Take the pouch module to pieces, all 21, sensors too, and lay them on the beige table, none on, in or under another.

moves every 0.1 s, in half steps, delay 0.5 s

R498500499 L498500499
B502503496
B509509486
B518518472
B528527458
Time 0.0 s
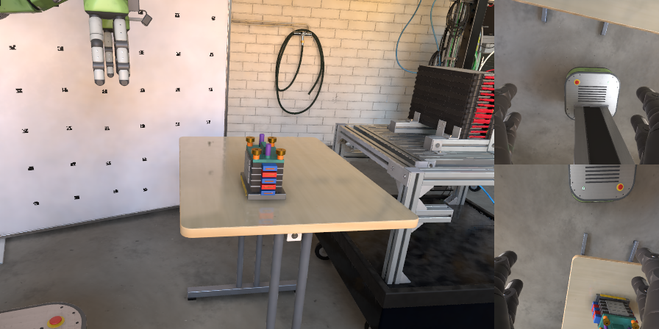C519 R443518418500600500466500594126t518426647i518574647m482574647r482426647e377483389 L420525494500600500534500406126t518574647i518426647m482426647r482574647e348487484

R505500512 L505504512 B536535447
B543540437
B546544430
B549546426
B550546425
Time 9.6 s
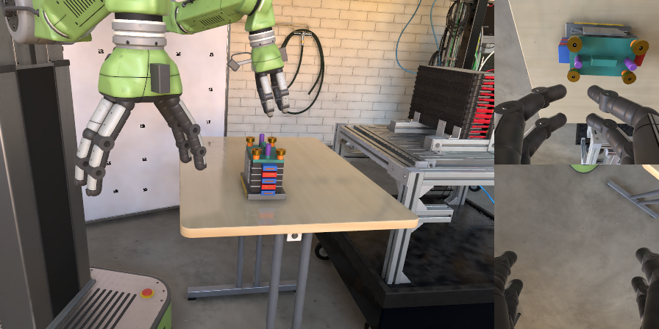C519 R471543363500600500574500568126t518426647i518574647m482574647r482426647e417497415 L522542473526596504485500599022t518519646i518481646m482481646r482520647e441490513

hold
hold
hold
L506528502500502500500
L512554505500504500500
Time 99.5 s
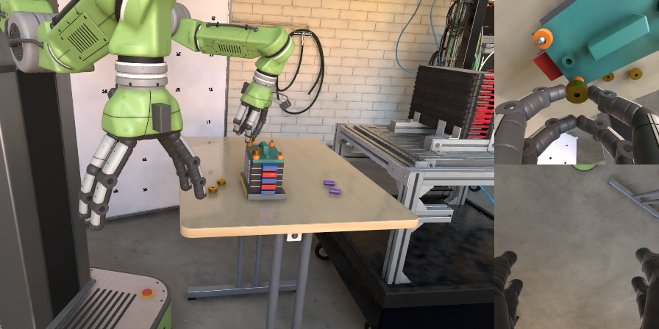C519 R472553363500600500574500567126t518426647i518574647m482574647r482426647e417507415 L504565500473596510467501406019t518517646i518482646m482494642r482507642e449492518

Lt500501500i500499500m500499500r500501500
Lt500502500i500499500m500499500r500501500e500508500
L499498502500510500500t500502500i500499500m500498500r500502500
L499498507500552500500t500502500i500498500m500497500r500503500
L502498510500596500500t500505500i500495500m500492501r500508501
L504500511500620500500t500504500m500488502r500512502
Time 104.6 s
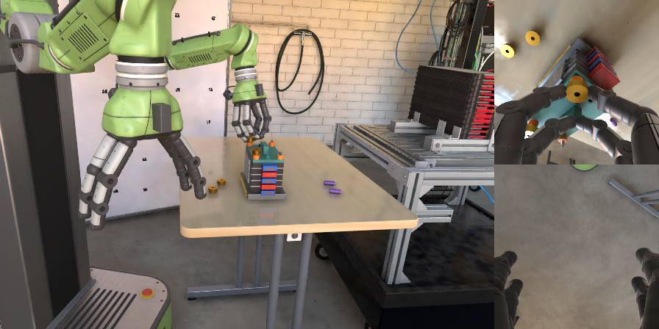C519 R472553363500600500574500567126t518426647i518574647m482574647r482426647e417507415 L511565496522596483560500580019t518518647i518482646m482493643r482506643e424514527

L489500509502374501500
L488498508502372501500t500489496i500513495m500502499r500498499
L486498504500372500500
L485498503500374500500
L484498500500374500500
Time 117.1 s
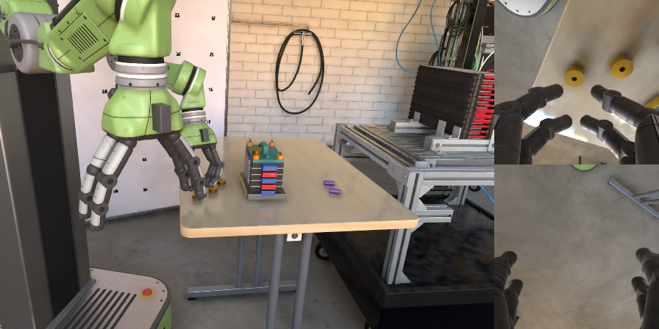C519 R472553363500600500574500567126t518426647i518574647m482574647r482426647e417507415 L480585460516596476582500557032t519524647i518476647m482486643r482514643e416517529

L554448519500602500500m500499500r500501500
L564456523500598500500
L570470525501584498500
L567484522501564498500
L541494516500536500500
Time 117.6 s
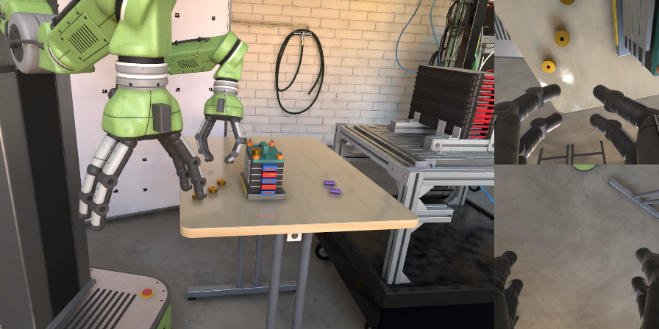C519 R472553363500600500574500567126t518426647i518574647m482574647r482426647e417507415 L491568462493596472597500476035t519525647i518474647m482475647r482524647e430513521

hold
L497498503501502498500
hold
hold
L500516500498484499500e495504506
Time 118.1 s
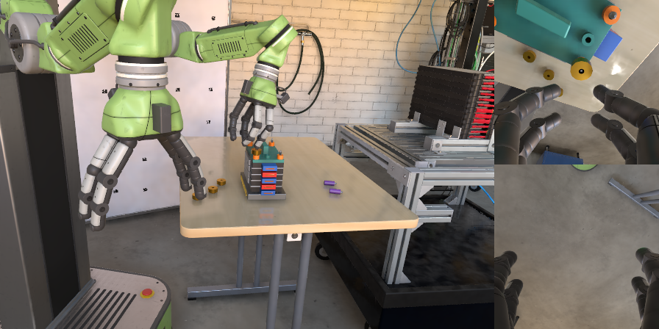C519 R472553363500600500574500567126t518426647i518574647m482574647r482426647e417507415 L506559468475596485551500414035t519525647i518474647m482475647r482525647e453504511

L503530500498470499500
L500532500500474500500
L499522502
L497512500
L499504502498498499500
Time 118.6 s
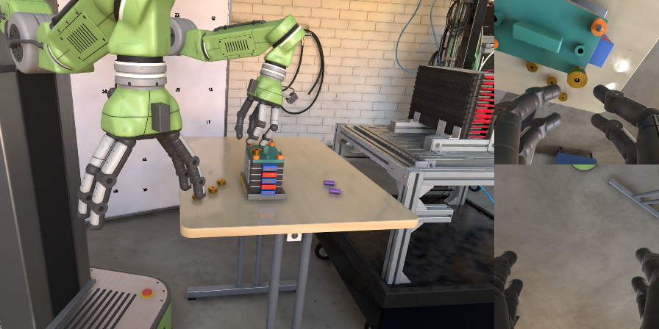C519 R471553363500600500574500567126t518426647i518574647m482574647r482426647e417507415 L508559469474596487546500411035t519525647i518474647m482475647r482525647e455503511

hold
hold
hold
hold
hold
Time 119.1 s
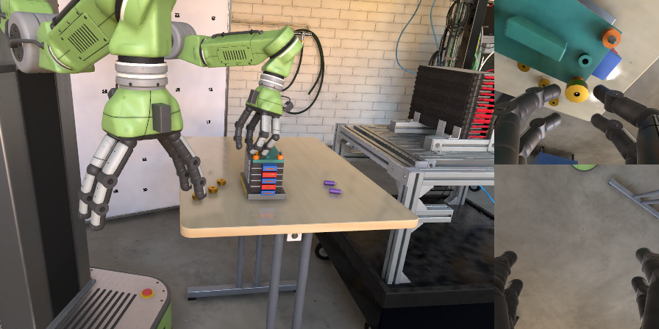C519 R472553363500600500574500567126t518426647i518574647m482574647r482426647e417507415 L509565468476596483559500419035t519525647i518474647m482474647r482525647e454506512

L497498503
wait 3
Lt500494500i500506500m500506500r500494500
Lm500511500r500490500
Lt500494500i500506500m500505500r500495500
Lt500494500i500506500m500506500r500495500
Lt500497499i500505499m500504499r500497499
L499500502500492500500t500493497i500511496m500511496r500490496
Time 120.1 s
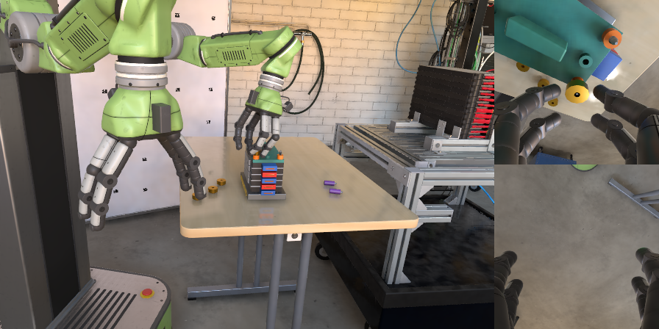C519 R472553363500600500574500567126t518426647i518574647m482574647r482426647e417507415 L509565468477596483559500419035t519525647i518475647m482475647r482525647e453506512

L501500498500450500500t500488495i500518492m500516493r500484493
L505498497501406498500t500487495i500519492m500515493r500485494
L508498496500380500500t500486495m500510496r500489496
L510498498500374500500r500493498
L510498501500374500500
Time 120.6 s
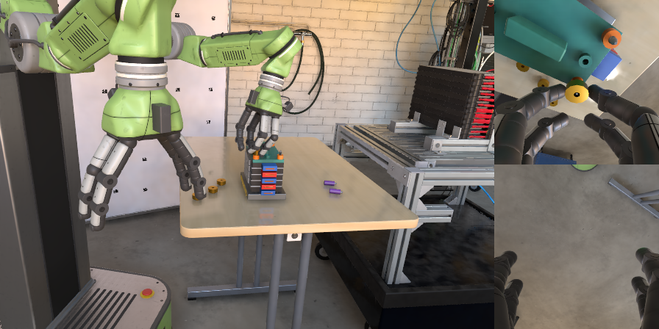C519 R472553363500600500574500567126t518426647i518574647m482574647r482426647e417507415 L509565468477596483560500420021t519518647i518481647m482484646r482516646e453506512

L510498503500374500500
L510498506500374500500
L508498509500372500500
L507498511500372500500
L504498514500372500500
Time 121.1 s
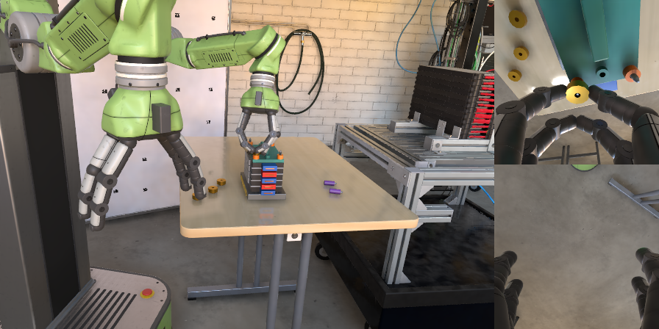C519 R472553363500600500574500567126t518426647i518574647m482574647r482426647e417507415 L512565467499596472600500495019t518518647i518483646m482494643r482506643e444509517

L501498514500374500500t500487495i500517493m500506497r500494497
L498498514502374501500
L496498515502374501500t500488496i500516494m500505498r500495498
L493498512502374501500
L490498512500374500500i499516494
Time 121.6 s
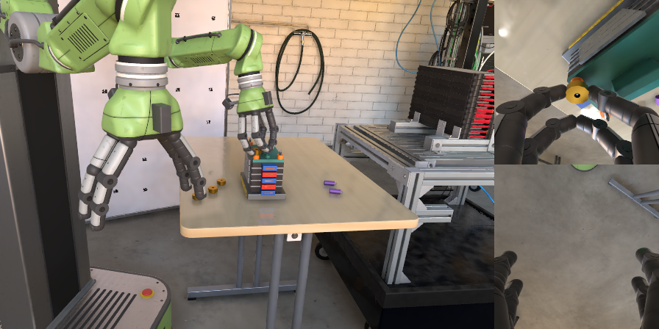C519 R472553363500600500574500567126t518426647i518574647m482574647r482426647e417507415 L515565469525596486548500588019t518518647i518483646m482494643r482506643e434509518

L488498511500374500500t501489495i499516494m500504498r500496498
L486498507500374500500t501490496i499515495r500497499
L485498506502372501500i499514495m500502499r500498499
L485496503500372500500i499514495m500503499
L484496500500372500500i499515494r500497498
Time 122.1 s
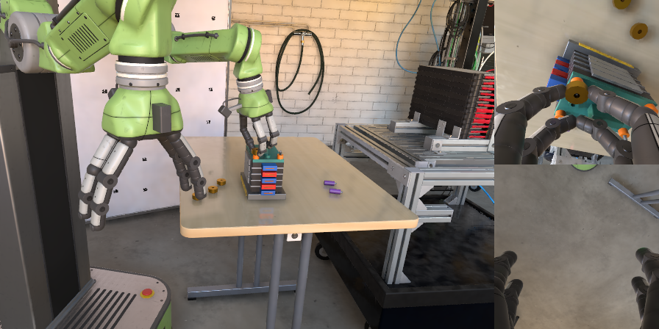C519 R472553363500600500574500567126t518426647i518574647m482574647r482426647e417507415 L515565473523596516442500582019t518517647i518482646m482494643r482506643e439503512

L485498496500374500500t500490496i499516494m500504498r500496498
L487498494500374500500i499516494
L490496494498374499500i499516494
L491496492498382499500t500490496i499517494m500505498r500495498
L494498495500422500500t500489496i499518494
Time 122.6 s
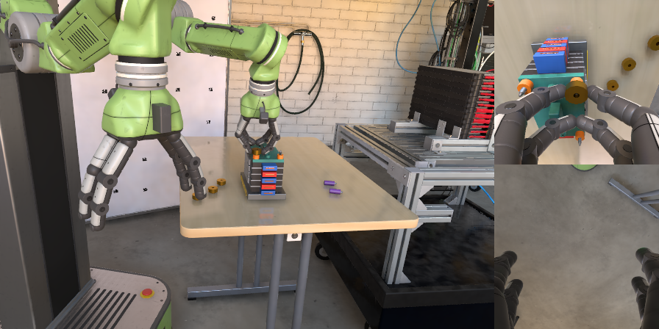C519 R472553363500600500574500567126t518426647i518574647m482574647r482426647e417507415 L511565474495596528401500483019t519517646i518482647m482494643r482507643e452492503

Li499518494
Li499518494
Li499517493
L499498502t500492497i499513495m500504498r500497498
Lt500497499i500504499m500501500r500499500
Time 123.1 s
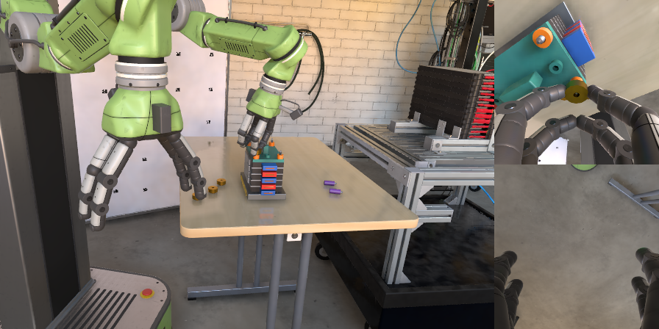C519 R472553363500600500574500567126t518426647i518574647m482574647r482426647e417507415 L508565472473596509467500406019t519517646i518482647m482494643r482506643e459488504

L499498502498498499500t500501500i500499500m500499500r500501500
Lt500501500i500499500r500501500
L497498503500508500500t500502500i500499500m500498500r500502500
L502498507500552500500t500502500i500498500m500497500r500503500
L504498511500596500500t500506500i500495500m500491501r500508501
L507500511500620500500m500487502r500512502
L507500511500626500500t500503500m500488503r500512503
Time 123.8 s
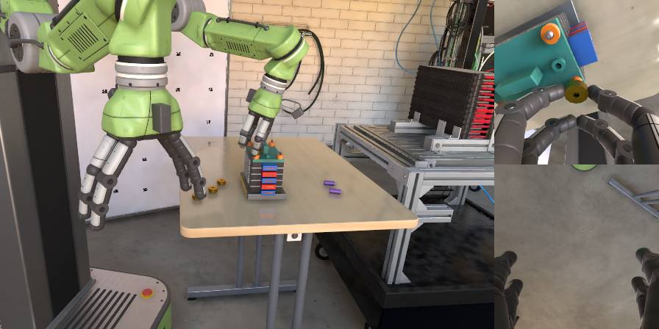C519 R472553363500600500574500567126t518426647i518574647m482574647r482426647e417507415 L508565472473596508473500404022t519518647i518480647m482493643r482508643e460488504

L509500508500626500500i500499499m500491502r500509502
L509498505500626500500
L510500503500626500500m500497501r500503501
L511500499500626500500m500497501
L511500496500628500500
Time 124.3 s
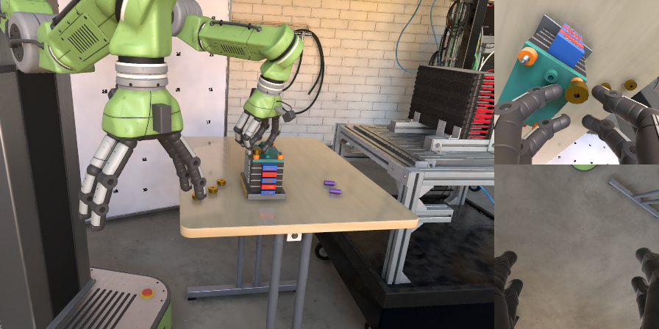C519 R472553363500600500574500567126t518426647i518574647m482574647r482426647e417507415 L510565473483596523419500441033t519524647i518476647m482483644r482517644e458491502

L508498494498626499500
L505500494500626500500
L504500493500626500500
L502502488500626500500
L502504488498628499500
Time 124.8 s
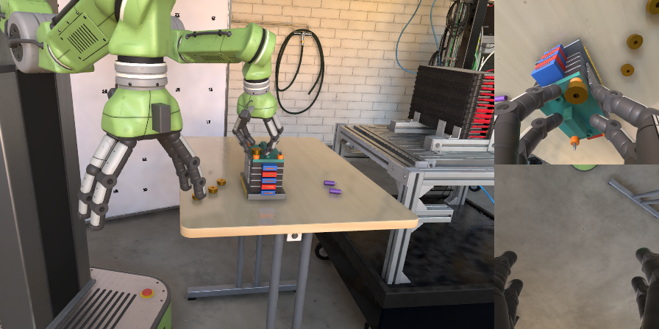C519 R471553363500600500574500567126t518426647i518574647m482574647r482426647e417507415 L514565474513596525412499547033t519524647i518475646m482476647r482524646e446502506

L499498489498628499500
L494498492498626499500
L489498491500626500500
L487500494500628500500
L487498497498626499500
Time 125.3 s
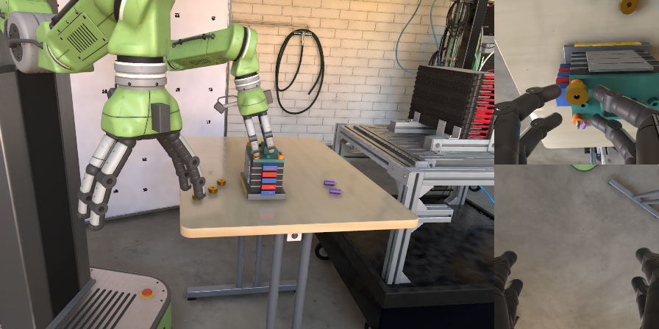C519 R471553363500600500574500567126t518426647i518574647m482574647r482426647e417507415 L515565470528596499504500600033t519524647i518475646m482476647r482524647e436511515

L487498500498626499500
L486498501500626500500
L486498504500628500500
L489498507500628500500
L489498509500618500500
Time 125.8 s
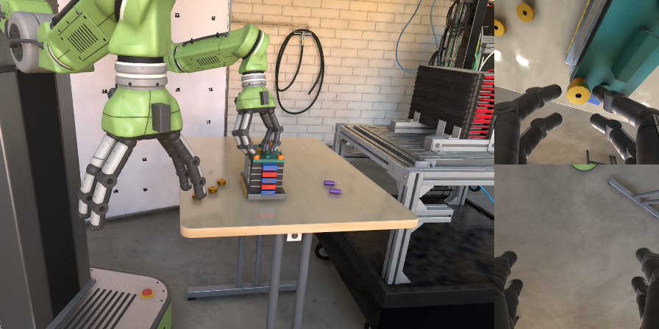C519 R471553363500600500574500567126t518426647i518574647m482574647r482426647e417507415 L513565467511596474592500540033t519524647i518475646m482476647r482524647e437513518

L492498506500576500500
hold
L496498502500506500500
hold
hold
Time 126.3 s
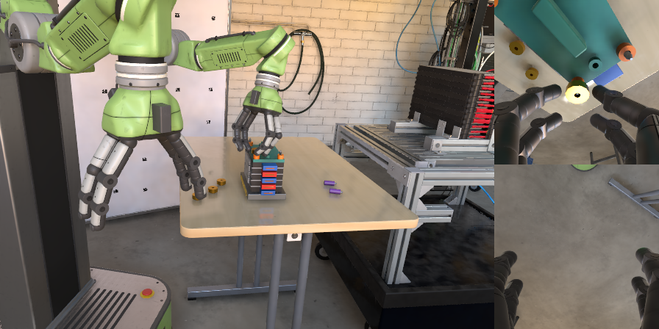C519 R472553363500600500574500567126t518426647i518574647m482574647r482426647e417507415 L509565468482596478576500435033t519524647i518475646m482476647r482524647e449510514

L500500503500498500500t500497500i500502500m500503500r500497500
Lt500495500i500508500m500505500r500495500
Lt500495500i500509500m500505500r500495500
Lt500495500i500504500m500505500r500495500
Lt500499500m500505500r500495500
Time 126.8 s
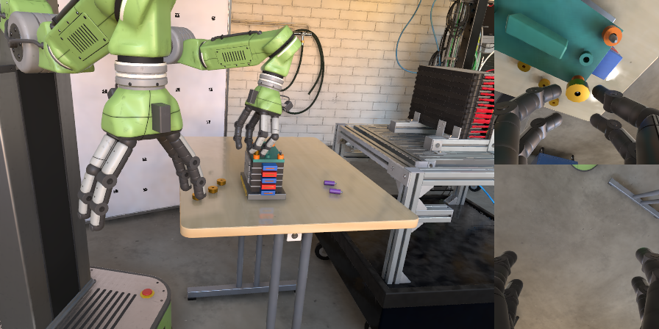C519 R471553363500600500574500567126t518426647i518574647m482574647r482426647e417507415 L508565468477596483558500419033t519524647i518475646m482476647r482524647e453509512

L497498500500492500500t500497499i500504499m500503499r500497499
L503500497500450500500t500493497i500510497m500507497r500493497
L507500495500404500500t500489496i500516494m500512495r500488495
L508498496500380500500t500489496i500518494m500512495r500488495
L510498498500374500500t500489496i500518493
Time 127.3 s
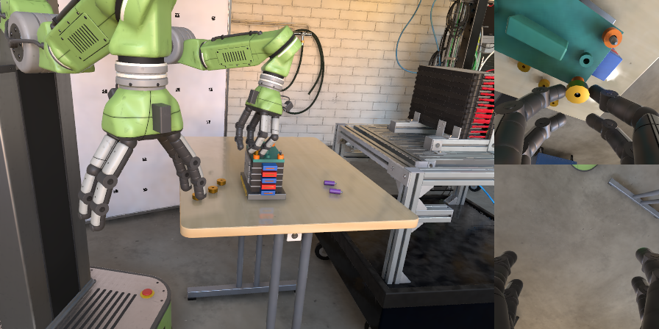C519 R472553363500600500574500567126t518426647i518574647m482574647r482426647e417507415 L509565468477596483559500419023t519520647i518481647m482481647r482519647e453509512

L511498499500374500500t500488496i500517494
L512498502501374498500i500516494
L510498506501374498500
L509498511498374499500
L507498511498374499500
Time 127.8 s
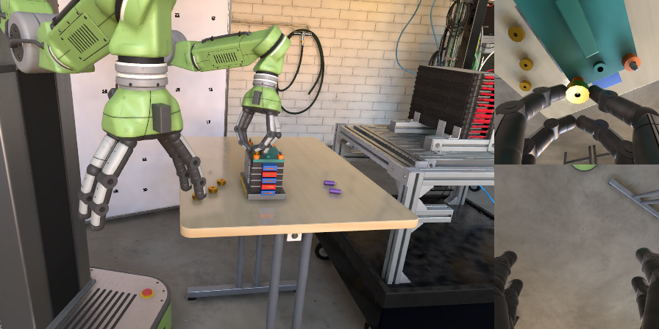C519 R472553363500600500574500567126t518426647i518574647m482574647r482426647e417507415 L511565467492596473596500473020t519519647i518483646m482493642r482507642e447511515

L505498512500372500500
L501498514502372501500
L498498514502374501500
L496498515502374501500
L493498515500374500500
